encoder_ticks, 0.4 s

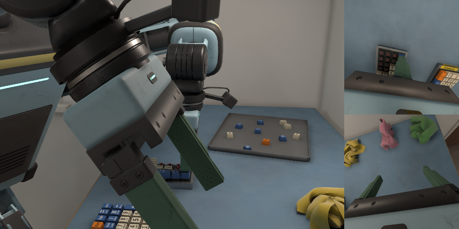R joints -23 146 61 79 -71 55 18, 690 -207 209, 52 22 -83, 39 -92 1, 110. L joints 139 41 -105 115 -80 81 96, 462 172 48, 1 0 -100, 43 -90 1, 0. Torso joints 341. Base. Camera 805 -443 363, -50 82 -28, 85 52 1
1782,3706,2737,2952,1241,2674,2249,110,3633,2520,850,3357,1142,2971,3145,0,341,0,0,2048

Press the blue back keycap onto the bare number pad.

1781,3707,2737,2951,1242,2675,2248,110,3623,2519,845,3357,1130,2963,3147,0,341,0,0,2048
